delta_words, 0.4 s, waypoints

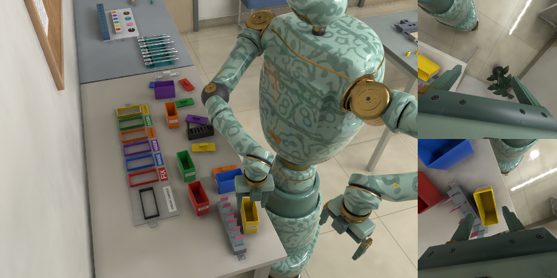R 135 939 640, 0 100 0, 100 0 6, 64. L 352 862 480, -1 100 0, 53 1 -85, 110. Base. Camera 1039, 0 71 70, 100 0 0

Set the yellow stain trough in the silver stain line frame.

R down 41 tipaway 0 close 1 L right 0 B500500500
